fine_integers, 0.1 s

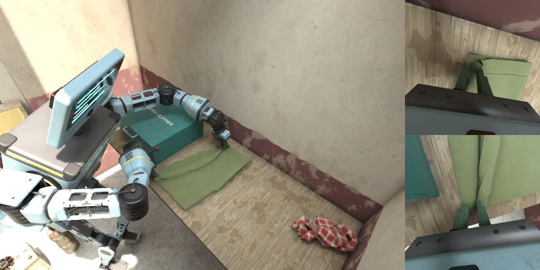R 333 130 27, 33 11 -94, 76 -62 19, 20. L 672 406 33, 29 6 -96, 76 -63 19, 20. Base. Camera 672 -523 924, -11 74 -66, 99 16 2
33334,12976,2746,27340,13397,5382,2035,67163,40641,3285,27349,13201,4416,2031,0,0,0

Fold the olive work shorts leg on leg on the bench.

32332,13721,2757,27955,13810,5112,2035,66016,41278,3301,27837,13630,3878,2029,-14,7,-2
